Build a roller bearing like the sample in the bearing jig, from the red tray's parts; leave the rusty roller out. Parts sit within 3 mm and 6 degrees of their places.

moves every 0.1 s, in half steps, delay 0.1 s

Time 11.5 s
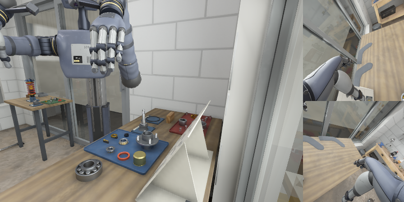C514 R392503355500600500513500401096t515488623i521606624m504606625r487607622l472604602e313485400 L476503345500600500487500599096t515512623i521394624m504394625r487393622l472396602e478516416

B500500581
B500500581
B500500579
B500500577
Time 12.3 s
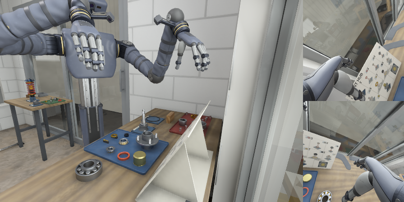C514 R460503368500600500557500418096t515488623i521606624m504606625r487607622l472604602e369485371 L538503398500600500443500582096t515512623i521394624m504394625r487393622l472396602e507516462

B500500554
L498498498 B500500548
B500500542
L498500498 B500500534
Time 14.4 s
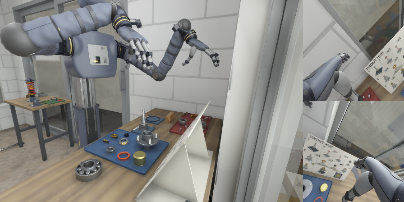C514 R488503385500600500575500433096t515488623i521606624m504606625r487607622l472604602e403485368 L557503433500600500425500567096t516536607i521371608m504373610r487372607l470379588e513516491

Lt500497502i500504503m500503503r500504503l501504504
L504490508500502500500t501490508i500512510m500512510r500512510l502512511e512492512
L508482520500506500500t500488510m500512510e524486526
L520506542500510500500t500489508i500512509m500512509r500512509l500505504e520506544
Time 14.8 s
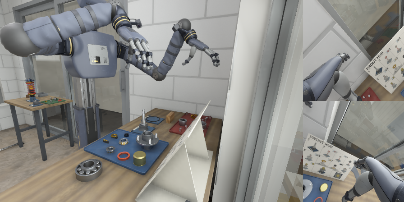C514 R488503385500600500575500433096t515488623i521606624m504606625r487607622l472604602e403485368 L558502433500600500426500567096t515533609i521375611m504375613r487375609l472384594e514515492

L529542562500514500500t500493504i500506504m500506503r500506504l499500500
L535572574500518500500t500495503i500506504m500505503r500505503
L537588578500520500500t500496502
L537596578500518500500t500499501i500504502m500502501
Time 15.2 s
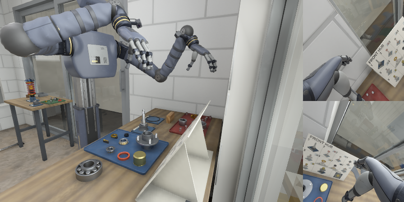C514 R488503385500600500575500433096t515488623i521606624m504606625r487607622l472604602e403485368 L564512448500600500435500576096t515520619i521387620m504387621r487386618l472392600e515524509

L535600574500518500500t500491502i500509503m500505501
L533602570500518500500t500501499i500500499m500501500
L531604570500516500500t500501500i500498499m500499500l500497498
L531606568500514500500t500503499
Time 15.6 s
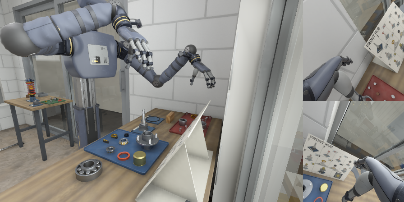C514 R488503385500600500575500433096t515488623i521606624m504606625r487607622l472604602e403485368 L572534464500600500446500584096t515516620i521392622m504390622r487387618l472392600e510534526

L531606566500514500500l500498499
L529606564500516500500
L529608562500514500500e480516532
L527612558500514500500
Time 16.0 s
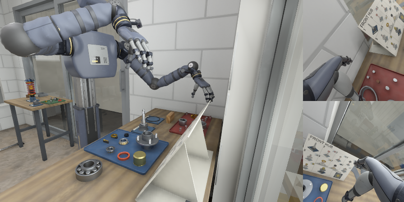C514 R488503385500600500575500433096t515488623i521606624m504606625r487607622l472604602e403485368 L579558479500600500456500590096t515518620i521389621m504388622r487387618l472390598e505538536

L526612552500514500500
L522602546500510498500
L516590536500508498500
L508568522
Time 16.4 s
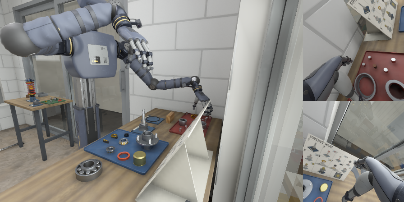C514 R488503385500600500575500433096t515488623i521606624m504606625r487607622l472604602e403485368 L584582490500600499464500593096t515518619i521389621m504388622r487387619l472390598e505539538

L504544508502502500500
L500524502
hold
L500498498500500498500
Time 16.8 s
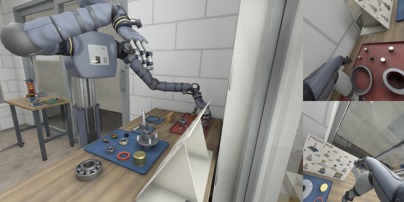C514 R488503385500600500575500433096t515488623i521606624m504606625r487607622l472604602e403485368 L585591492499600500466500594096t515518619i521389621m504388622r487387619l472390598e505538537

hold
hold
L500500500
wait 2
L496514500
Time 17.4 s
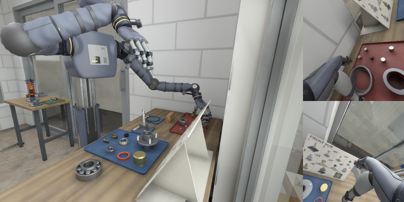C514 R488503385500600500575500433096t515488623i521606624m504606625r487607622l472604602e403485368 L585591492500600500466500594096t515518619i521389621m504388622r487387619l472390598e505539537

L494528500
L496536500
L500534502
L500528500
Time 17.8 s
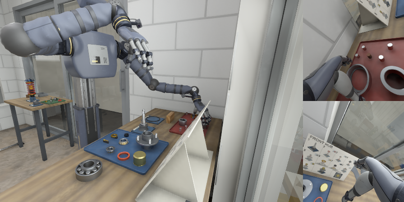C514 R488503385500600500575500433096t515488623i521606624m504606625r487607622l472604602e403485368 L585598492500600500466500594096t515518619i521389621m504388622r487387619l472390598e505539536

L500520500
L500510500
hold
hold
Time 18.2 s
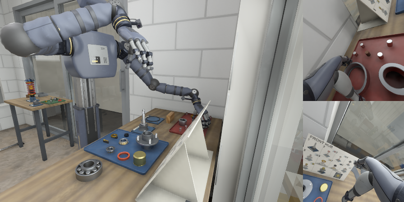C514 R488503385500600500575500433096t515488623i521606624m504606625r487607622l472604602e403485368 L585601492500600500466500594096t515518619i521389621m504388622r487387619l472390598e505539535

Lt500498502i500504502m500504502r500504502l500503502
Lt500490505i500511504m500512503r500512503l500509506
Li500511504m500512503r500512503l500509506
Lt500489503i500509502m500510501r500510501l500510506
Lt500497500i500504501m500501500r500507500l500507504
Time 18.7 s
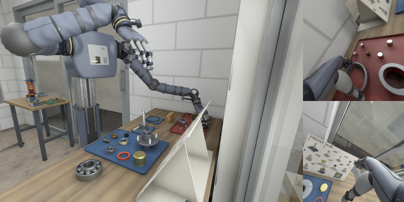C514 R488503385500600500575500433096t515488623i521606624m504606625r487607622l472604602e403485368 L585601492500600500466500594096t515511623i521398625m504398625r488400622l472399604e505539535

Lt500486503i500511502m500505500r500505500
Lt500469504i499520503m500509501
Lt501454502i499526503m500513501r500507501
hold
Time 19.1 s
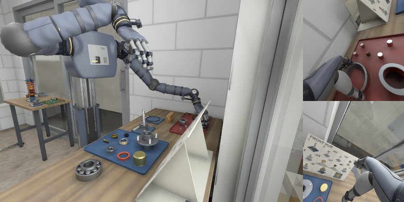C514 R488503385500600500575500433096t515488623i521606624m504606625r487607622l472604602e403485368 L585601492500600500466500594095t515509624i521400625m504399625r487403621l472404606e505539535

Lt501453501i499530501m501517500l501504501
hold
hold
L496484502
L492466504500498500500
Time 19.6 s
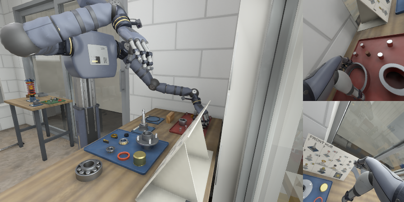C514 R488503385500600500575500433096t515488623i521606624m504606625r487607622l472604602e403485368 L584600492500600501466499594094t515509624i521401625m504400625r487404622l473408608e504539536

L478440510498494500500
L458422516498490500500
L440422523500486500500e442532549
L426430527500482500500
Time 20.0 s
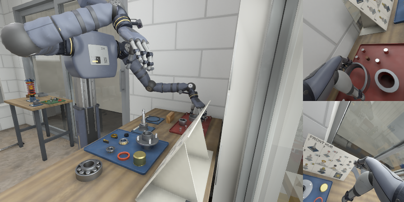C514 R488503385500600500575500433096t515488623i521606624m504606625r487607622l472604602e403485368 L576586495500600500459500591094t516509624i521401625m504400625r487404622l473408608e495545545

L416442529500480500500
L412450531500480500500
L410460533500478502500
L408466533500476502500
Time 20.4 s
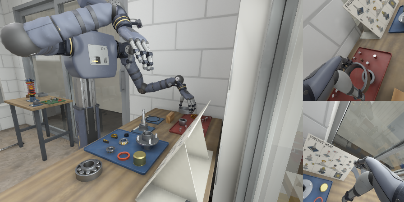C514 R488503385500600500575500433096t515488623i521606624m504606625r487607622l472604602e403485368 L557575503500600500445500584094t516509624i521401625m504400625r487404622l473408608e478551556

L404472533500476500500e404518523
L404478535500476500500e398516515
L402488535500474502500
L402496537500474502500
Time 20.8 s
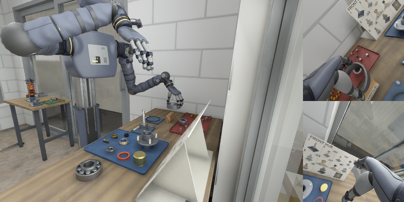C514 R488503385500600500575500433096t515488623i521606624m504606625r487607622l472604602e403485368 L539571509501600500432501573094t516509624i521401625m504400625r487404622l473408608e461553560

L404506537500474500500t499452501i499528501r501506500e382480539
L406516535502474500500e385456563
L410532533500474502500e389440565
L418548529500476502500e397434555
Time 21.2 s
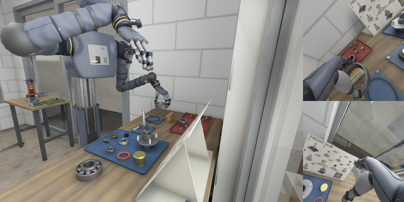C514 R488503385500600500575500433096t515488623i521606624m504606625r487607622l472604602e403485368 L517574517501600500419500558094t515509624i521401625m504400625r487404622l473408608e435549568

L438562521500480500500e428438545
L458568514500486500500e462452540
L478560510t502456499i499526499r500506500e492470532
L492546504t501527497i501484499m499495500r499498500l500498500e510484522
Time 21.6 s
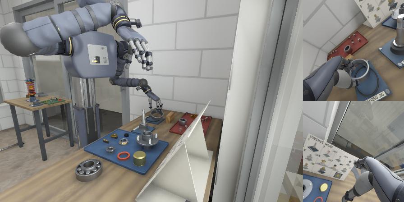C514 R488503385500600500575500433096t515488623i521606624m504606625r487607622l472604602e403485368 L505587521500600500411500546032t514467626i520426626m505415625r488409622l473408608e419536578

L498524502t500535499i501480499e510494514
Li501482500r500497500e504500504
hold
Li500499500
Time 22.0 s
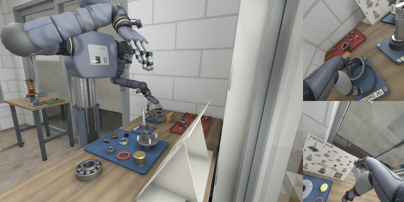C514 R488503385500600500575500433096t515488623i521606624m504606625r487607622l472604602e403485368 L505591522500600500411500547074t515497625i521407626m504408625r487407622l473406607e420534581

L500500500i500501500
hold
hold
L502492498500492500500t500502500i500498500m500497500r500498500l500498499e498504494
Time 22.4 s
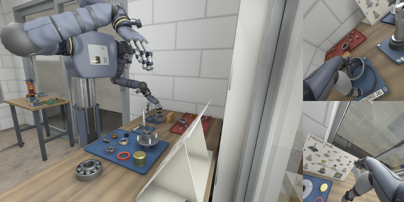C514 R488503385500600500575500433096t515488623i521606624m504606625r487607622l472604602e403485368 L505591522500600500412500547076t515499625i521408626m504408625r487407622l473406607e420534581

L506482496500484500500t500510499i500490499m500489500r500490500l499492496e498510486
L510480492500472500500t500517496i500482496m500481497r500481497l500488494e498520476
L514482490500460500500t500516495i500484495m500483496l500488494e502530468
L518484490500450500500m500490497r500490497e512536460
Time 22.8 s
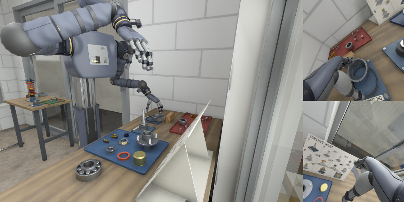C514 R488503385500600500575500433096t515488623i521606624m504606625r487607622l472604602e403485368 L507588520500600500404500527096t515514622i521392622m504391623r487391620l473396603e420538577

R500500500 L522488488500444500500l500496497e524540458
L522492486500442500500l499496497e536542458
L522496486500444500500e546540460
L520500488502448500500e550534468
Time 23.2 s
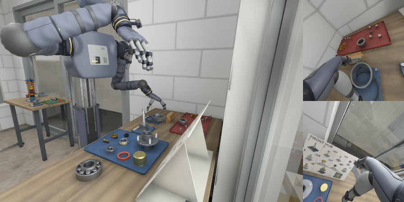C514 R488503385500600500575500433096t515488623i521606624m504606625r487607622l472604602e403485368 L512586518500600499401500484096t515518619i521388621m504388622r487387619l472391599e427547568

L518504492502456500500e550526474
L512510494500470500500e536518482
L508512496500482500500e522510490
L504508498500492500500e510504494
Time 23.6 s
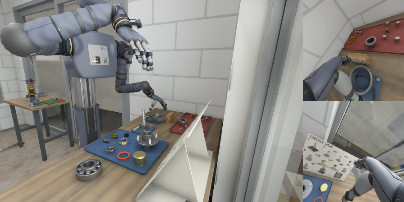C514 R488503385500600500575500433096t515488623i521606624m504606625r487607622l472604602e403485368 L514587516500600500408500461096t515518619i521388621m504388622r487387619l472390598e434551564

L500502500e502502498
hold
hold
hold
hold
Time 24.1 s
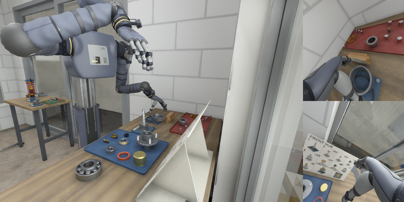C514 R488503385500600500575500433096t515488623i521606624m504606625r487607622l472604602e403485368 L515588516500600500409500459096t515518619i521388621m504388622r487387619l472390598e435551563

hold
L500512500e506498506
L500524498502500500500e510496512
L500526498e512494512
L500522500e512494512
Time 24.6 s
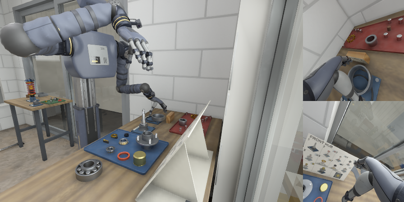C514 R488503385500600500575500433096t515488623i521606624m504606625r487607622l472604602e403485368 L515591516500600501409501459096t515518619i521388621m504388622r487387619l472390598e436551564

L500522500e506498508
L500522500e500500502
L500518500e498500500
L498516500e498500500
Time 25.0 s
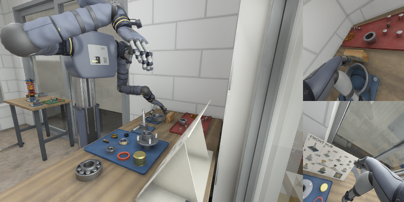C514 R488503385500600500575500433096t515488623i521606624m504606625r487607622l472604602e403485368 L515597516500600501409501459096t515518619i521388621m504388622r487387619l472390598e437550566

L500510500
hold
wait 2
Lt500494504i500507504m500508503r500509503l500507505
Lt500490505i500510505m500512503r500512503l500510507
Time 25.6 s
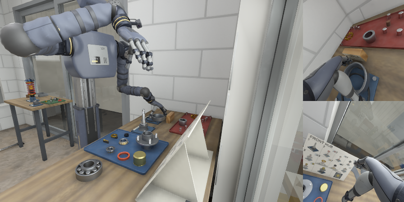C514 R488503385500600500575500433096t515488623i521606624m504606625r487607622l472604602e403485368 L515598516500600501409501459096t515518620i521388621m504388622r487387619l472390598e437550566

Lt500489504i500512504r500511502
Lt500489502i500511502m500509501r500511501l501508504
Lt500494502i499501501m501503501r500503500l500502501
Lt501477504i499507502m501508501
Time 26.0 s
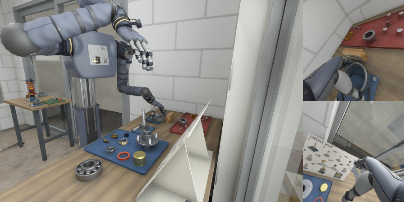C514 R488503385500600500575500433096t515488623i521606624m504606625r487607622l472604602e403485368 L515598516500600501409501459096t515510623i522399625m504398625r487402621l472402605e437550566

Lt501459503i499516504m501512501r500498500
Lt502455501i499521504m500514500
Lt501453500i499527504m500519499r500503500l500501501
Lt501455500m501520499r501509501l501503502
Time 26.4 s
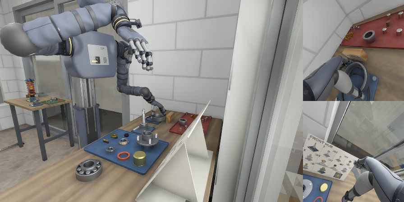C514 R488503385500600500575500433096t515488623i521606624m504606625r487607622l472604602e403485368 L514598516500600501409500459095t515506625i522395625m503397625r487400621l472401605e437550566

hold
Lm501520500
hold
L496492502500504500500
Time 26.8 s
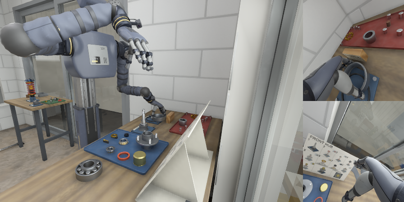C514 R488503385500600500575500433096t515488623i521606624m504606625r487607622l472604602e403485368 L515598516500600501409500459095t516507625i522397625m503398625r487402622l473404607e437550566

L494476502500510500500
L492462506500524498500t499454500
L484462512500542498500
L476466514500556500500e513432596
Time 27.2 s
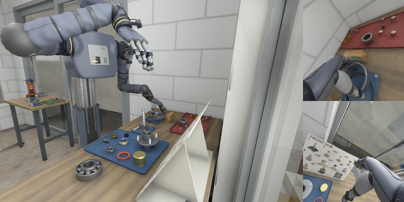C514 R488503385500600500575500433096t515488623i521606624m504606625r487607622l472604602e403485368 L513593517500600501404501472095t516507624i522397625m503398625r487403622l473404607e437548571

L472476514500560500500e523416602
L474488514498560500500
L476498514498558502500t498454500
L480504510500548500500
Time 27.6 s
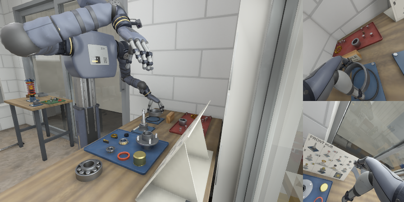C514 R488503386500600500575500433096t515488623i521606624m504606625r487607622l472604602e403485368 L507589520500600500402500518095t516507624i522397625m503398625r487403622l473404607e441531592

L486512508500532500500
L492512506500518500500
L496504502
hold
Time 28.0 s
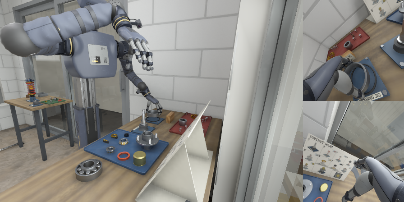C514 R488503385500600500575500433096t515488623i521606624m504606625r487607622l472604602e403485368 L505592522500600500408500539095t515507624i522397625m503398625r487403622l473404607e447519600

hold
hold
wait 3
L498508492
L496518484
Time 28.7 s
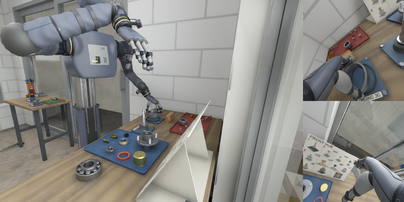C514 R488503385500600500575500433096t515488623i521606624m504606625r487607622l472604602e403485368 L505592522500600500408500538095t515507624i522397625m503398625r487403622l473404607e446519600

L496522488
L498522496e502512492
L498518500
L500512500
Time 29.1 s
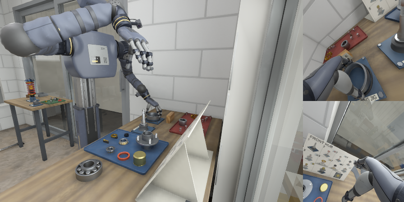C514 R488503385500600500575500433096t515488623i521606624m504606625r487607622l472604602e403485368 L504598520500600500408500538095t515507624i522397625m503398625r487403622l473404607e446524597

Lt499455501i498526504m502519500
hold
hold
L500500500t499465503i498519503m501514500r501505501
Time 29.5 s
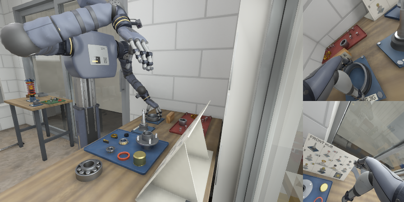C514 R488503385500600500575500433096t515488623i521606624m504606625r487607622l472604602e403485368 L504599520500600500408500538096t514508624i522398625m504399625r487403622l473404607e446524597

Lt500488502i499506501m500504500r500501500
Lt501500500i500499500m500499500r500499500l500499500
Lt500501500i500497499m500497500r500497500l500498499
Lt500502499i500497499m500497500r500496500l500497499
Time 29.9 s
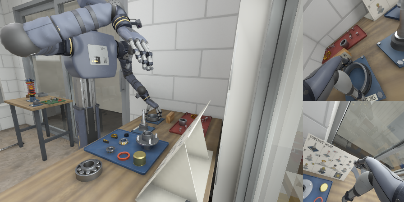C514 R488503385500600500575500433096t515488623i521606624m504606625r487607622l472604602e403485368 L504599520500600500408500538096t514510624i522397625m504398625r487402622l473404606e446525597

Lt500502499i500497499m500496500r500495500l500496498
Lt501508495i500488494m500490496r500486496l500490495
Lt501509494i499488493l499485490
Lt501506497i499491495l499489493
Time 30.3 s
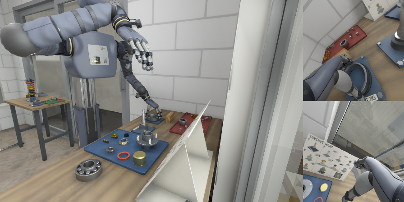C514 R488503385500600500575500433096t515488623i521606624m504606625r487607622l472604602e403485368 L504599519500600500408500538096t515517620i522390622m504390623r487392620l473397603e446524597

Lt500501500i500496497
Lt500499501r500499499
hold
Lt500500499
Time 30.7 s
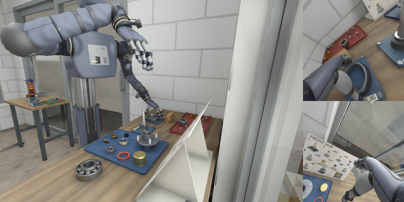C514 R488503385500600500575500433096t515488623i521606624m504606625r487607622l472604602e403485368 L504599520500600500408500538096t515519620i521388621m504386621r487386618l472388597e446524597

hold
L500496500l500501500
L500482500
L502462500
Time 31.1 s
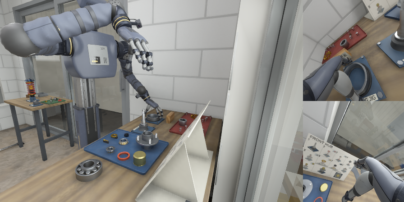C514 R488503385500600500575500433096t515488623i521606624m504606625r487607622l472604602e403485368 L504598520500600500408500538096t515519619i521388622m504386621r487386617l472389598e446524598

L514434504500494500500l500499500
L532414506500490500500l500500501
L560410513500484500500l500500501e556472515
L588416517500476500500
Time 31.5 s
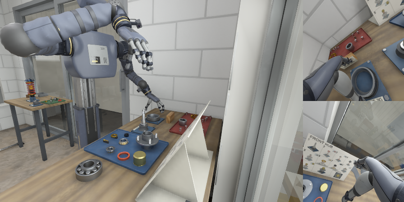C514 R488503385500600500575500433096t515488623i521606624m504606625r487607622l472604602e403485368 L509583521500600500406500533096t515519619i521388622m504386621r487386617l472389597e453518601

L608434521500472500500
L618452523500472500500
L624470525500472500500e580502481
L628484525500472500500e584498477
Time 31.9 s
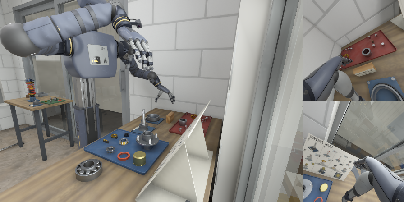C514 R488503385500600500575500433096t515488623i521606624m504606625r487607622l472604602e403485368 L533569525500600500401500513096t515519619i521388622m504386621r487386617l472390599e470518598

L630498525500474500500
L628508525502476498500
L626520525502478498500
L624532525500478498500
